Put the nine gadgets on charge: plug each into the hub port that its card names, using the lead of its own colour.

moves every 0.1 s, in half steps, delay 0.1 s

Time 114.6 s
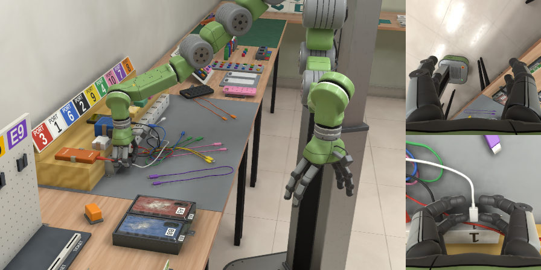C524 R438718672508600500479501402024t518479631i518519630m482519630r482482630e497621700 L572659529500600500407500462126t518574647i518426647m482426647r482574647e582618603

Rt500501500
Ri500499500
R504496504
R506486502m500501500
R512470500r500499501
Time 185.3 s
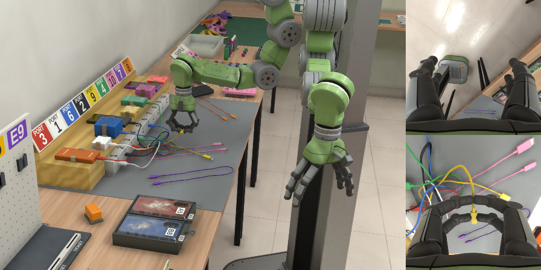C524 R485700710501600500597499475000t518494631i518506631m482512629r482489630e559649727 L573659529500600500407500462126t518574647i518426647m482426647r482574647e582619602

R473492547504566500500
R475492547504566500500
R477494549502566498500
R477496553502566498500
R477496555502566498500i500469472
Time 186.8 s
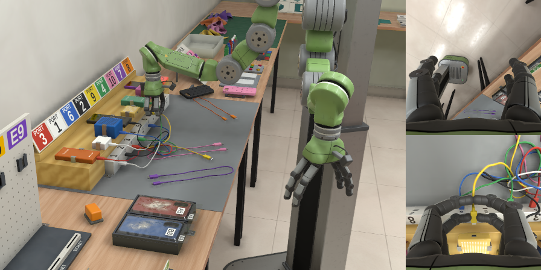C524 R456700749506600498479500402000t518494631i518506631m482512629r482489630e527646734 L572659529500600500407500462126t518574647i518426647m482426647r482574647e582619602

R486498504
R498498502500500502500
hold
hold
hold
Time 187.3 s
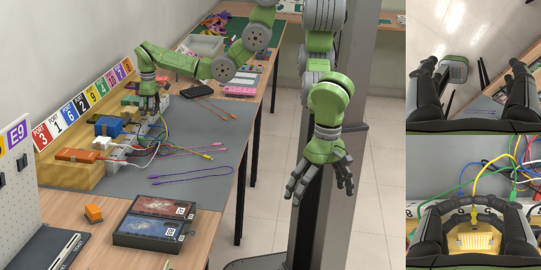C524 R452701750505600498479500402000t518494631i518506631m482512629r482489630e524645735 L573659529500600500407500462126t518574647i518426647m482426647r482574647e582619602

hold
R502500500
hold
hold
R502498500
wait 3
R496498502
R490498504502500498500
R488498504
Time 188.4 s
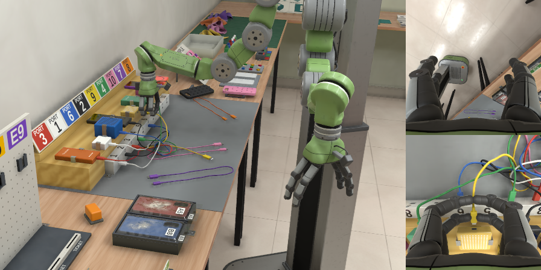C524 R451700750505600499479500402000t518494631i518506631m482512629r482489630e523644735 L573659529500600500407500462126t518574647i518426647m482426647r482574647e582619602

R490498504
R492500502
R492498504
R490498504
R488498504
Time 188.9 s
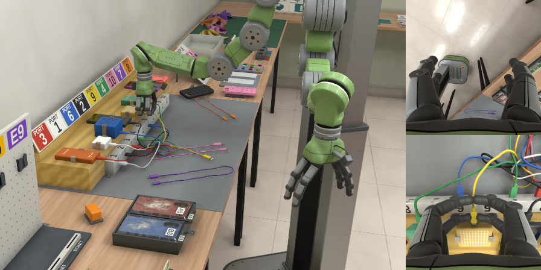C524 R449700750506600499479501402000t518494631i518506631m482512629r482489630e520643735 L573659529500600500407500462126t518574647i518426647m482426647r482574647e582619602

R486498504
R482498504
R480498506
R478498507500500502500
R484498506
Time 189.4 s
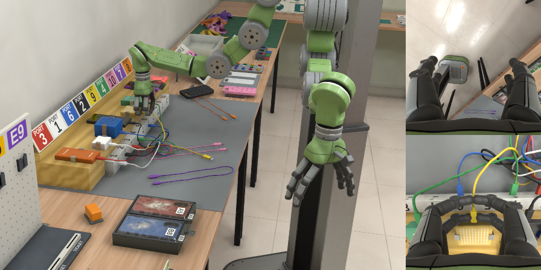C524 R447701751506600499479501402000t518494631i518506631m482512629r482489630e518642736 L573659529500600500407500462126t518574647i518426647m482426647r482574647e582619602

hold
R490496504
R496496504
hold
R496498502
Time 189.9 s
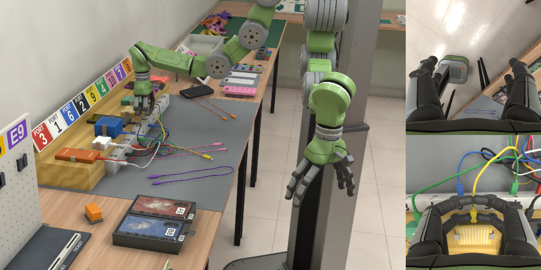C524 R447701751506600499479500402000t518494631i518506631m482512629r482489630e518642736 L573659529500600500407500462126t518574647i518426647m482426647r482574647e582619602

hold
hold
hold
Rt500513488i500477481m500478485r500523483
Rt500499496i500496494m500493496r500507495
Rt500488500i500511499m500505501r500494500
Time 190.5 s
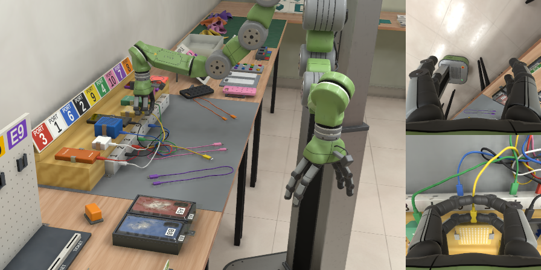C524 R447701750506600499479500402000t518493631i518506631m482512630r482488630e518642735 L573659529500600500407500462126t518574647i518426647m482426647r482574647e582619602

Rt500487500i500514500m500508501r500492500
Ri500516502m500509502r500491501
Rt500496501i500507502m500505501r500495501
R504498502i500502500m500501500r500499500
R506494502t500499500m500501500r500499500
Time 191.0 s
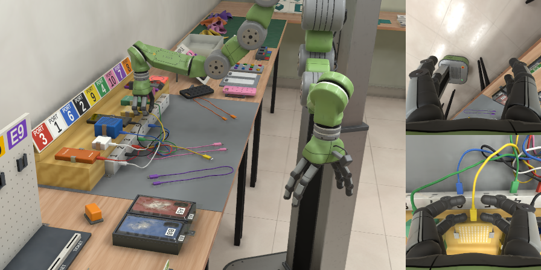C524 R446701751506600499479500402024t518480631i518520631m482520631r482480631e518642736 L572659529500600500407500462126t518574647i518426647m482426647r482574647e582619602

R510484500i500501500
R516474498
R536468493t500499500
R556466487
R580470478500490500500
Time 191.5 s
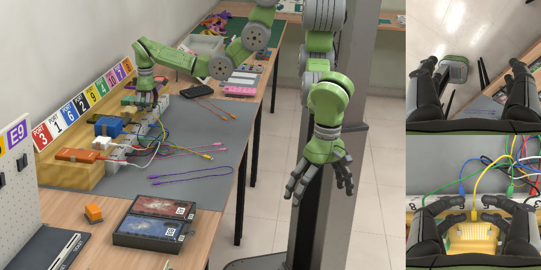C524 R453694749505600499479500402026t518479631i518521631m482521631r482479631e524644734 L572659529500600500407500462126t518574647i518426647m482426647r482574647e582619602

R591476466500478500500
R581486448500458498500
R558494433500442498500
R534500427500432498500
R520504430498430500500
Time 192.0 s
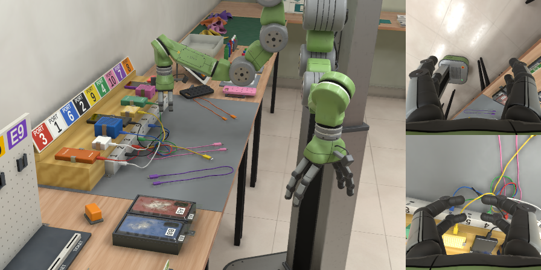C524 R469691737505600502512501401026t518479631i518521631m482521631r482479631e540646729 L573659529500600500407500462126t518574647i518426647m482426647r482574647e582619602

R514508434498430500500
R519510440498432500500
R523510443498430500500
R525510447498430502500
R527512449496432502500
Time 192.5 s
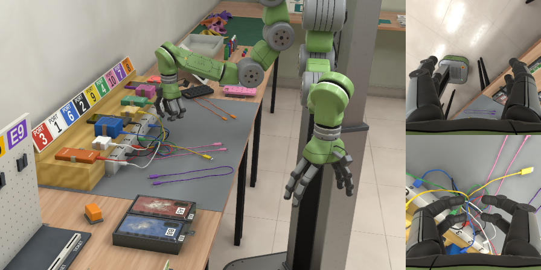C524 R474693720503600504569501427026t518479631i518521631m482521631r482479631e546647726 L573659529500600500407500462126t518574647i518426647m482426647r482574647e582619602

R527514451496432500500
R527516453496432500500
R529518455498432500500
R533516457498432500500
R537516459496432500500
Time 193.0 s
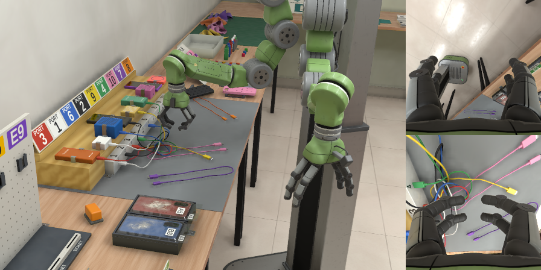C524 R480697707500600503598500481026t518479631i518521631m482521631r482479631e553647726 L573659529500600500407500462126t518574647i518426647m482426647r482574647e582619602

R543516463496430500500
R551516469498432500500
R560512483498432500500
R566512498498432498500
R566518514498434498500
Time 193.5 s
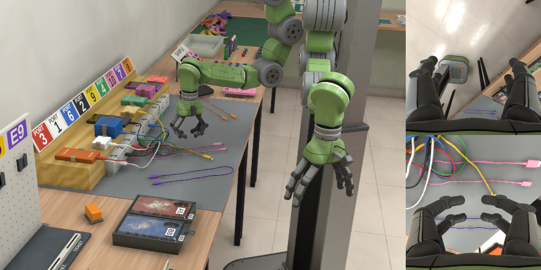C524 R493701699499600501591500542026t518479631i518521631m482521631r482479631e562647729 L573659529500600500407500462126t518574647i518426647m482426647r482574647e582619602

R559528525498438498500
R543542523498450500500
R526552515500462500500
R514546508500478500500
R504532504
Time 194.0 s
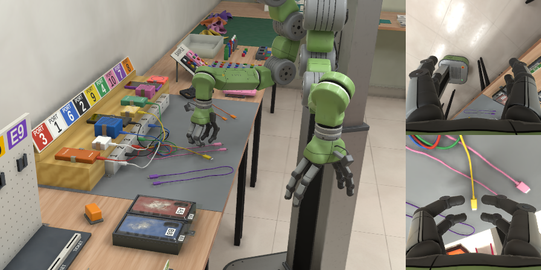C524 R505711703500600501562499578026t518479631i518521631m482521631r482479631e574646734 L573659529500600500407500462126t518574647i518426647m482426647r482574647e582619602

R500516502
hold
hold
hold
R504514498
R506528496
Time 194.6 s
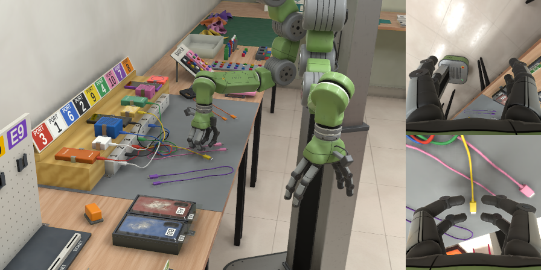C524 R505714703500600500561500579026t518479631i518521631m482521631r482479631e575647735 L573659529500600500407500462126t518574647i518426647m482426647r482574647e582619602

R504536498
R500532500
R500528502
R500520502
R502514502
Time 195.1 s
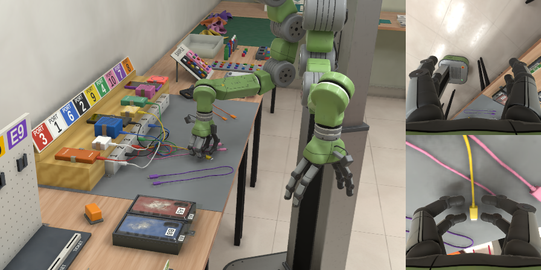C524 R505721702500600500561500579026t518479631i518521631m482521631r482479631e574648735 L573659529500600500407500462126t518574647i518426647m482426647r482574647e582619602

R502508502
hold
hold
Rt500503500i500497500m500497500r500503500
Rt500506500i500495500m500495500r500505500
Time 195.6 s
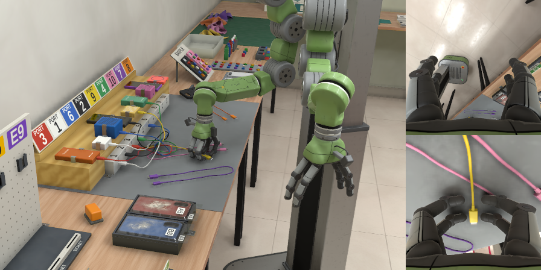C524 R505723702500600500561500579025t518479631i518521631m482520631r482480630e574648735 L573659529500600500407500462126t518574647i518426647m482426647r482574647e582619602

hold
Ri500495500m500495500r500505500
Rt500502500i500495500m500495500r500505500
Rt500502500i500495500m500495500r500505500
Rt500503500i500495500m500501500r500499500
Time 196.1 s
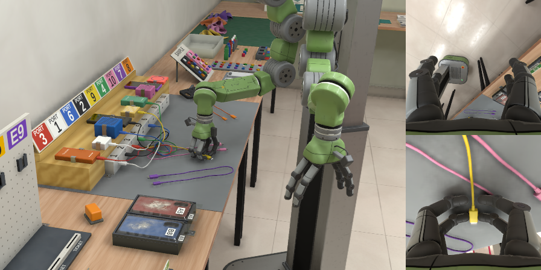C524 R506723702500600500561500579012t518485631i518514631m482515631r482485631e574648735 L573659529500600500407500462126t518574647i518426647m482426647r482574647e582619602

Rt500504500i500495500m500501500r500499500
Rt500504500i500495500
Rt500504500i500495500
Rt500504500i500495500
Rt500504500i500495500
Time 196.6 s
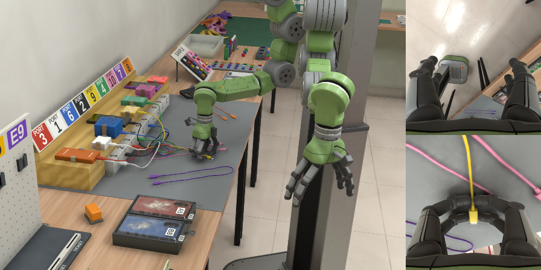C524 R506723702500600500561500579001t518490631i518508631m482515631r482485631e574648735 L573659529500600500407500462126t518574647i518426647m482426647r482574647e582619602

Rt500504500i500494500
Rt500502500i500499500
Rt500508494i500487491m500487493r500513493
Rt500516487i500476480m500476484r500524484
R500502500t500521481i500469470m500469475r500531475
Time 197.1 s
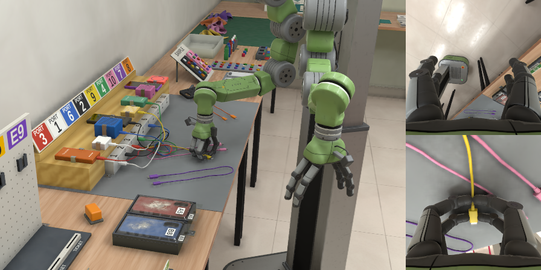C524 R506723702500600500561500579000t518492631i518506631m482513630r482486630e574648735 L573659529500600500407500462126t518574647i518426647m482426647r482574647e582619602

R498492500t500520483i500470472m500471476r500530476
R500482502t500519484i500470473m500471477
R500472502t500518486i500473476
R502466502
R500468502m500470477
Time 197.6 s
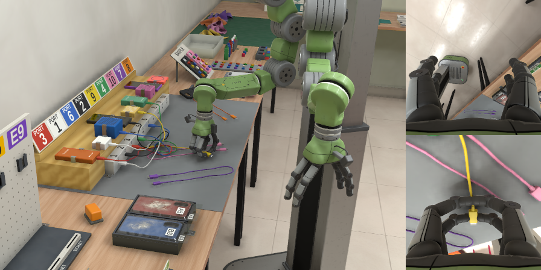C524 R505720702500600500561500579000t518495629i518503629m482513629r482486630e575648735 L573659529500600500407500462126t518574647i518426647m482426647r482574647e582619602

R500474502r500531477
R502486502
R500494502i500472475
hold
Rr500531476
R500496502
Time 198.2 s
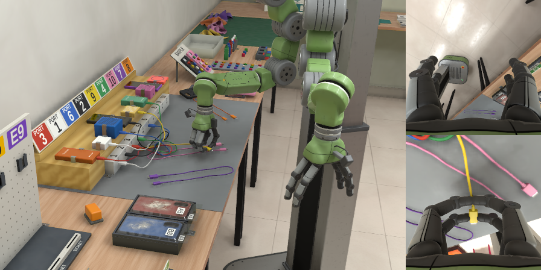C524 R505715702500600500561500579000t518495629i518504629m482513630r482486630e575647735 L573659529500600500407500462126t518574647i518426647m482426647r482574647e582619602

R500486504500506500500
R496472508500512500500
R487462524500522500500
R473462543500532500500t500520484i500470473m500469476
R462474565500544500500
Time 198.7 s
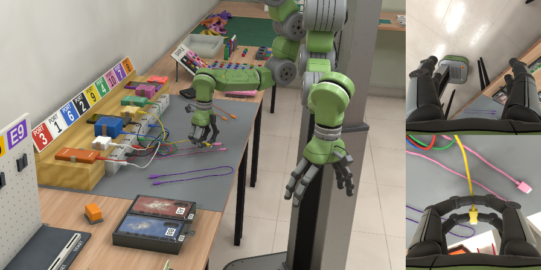C524 R503709705500600500570500571000t518494630i518504630m482513630r482486630e575646733 L573659529500600500407500462126t518574647i518426647m482426647r482574647e582619602

R450486581500556500500r500531475
R450498587500564498500t501520483m500469475
R454504585500568498500
R462506585500568500500
R470504585500568500500t500520483
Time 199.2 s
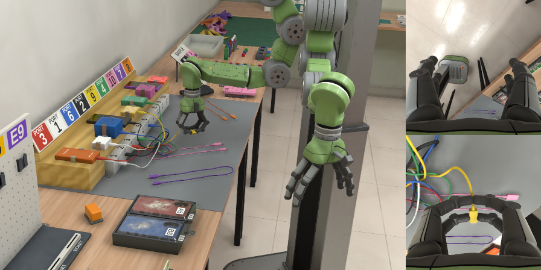C524 R493707723501600499595500532000t518494630i518504630m482513630r482486630e569647727 L573659529500600500407500462126t518574647i518426647m482426647r482574647e582619602

R476504583502568500500
R480502580502570500500
R486502580500568500500
R488502580500568500500
R490500580500568500500
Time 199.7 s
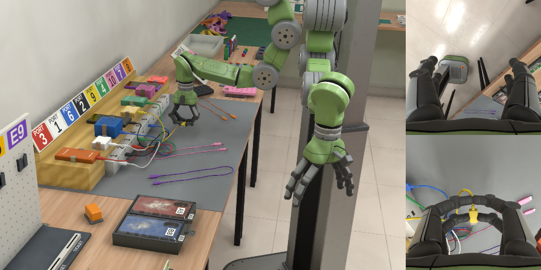C524 R486708747500600497594499465000t518494630i518504631m482513630r482486630e559649727 L573659529500600500407500462126t518574647i518426647m482426647r482574647e582619602

R492500580500568500500
R496500582500566500500i500470472
R496500582502566502500
R498502584502568502500
R502504588500568500500
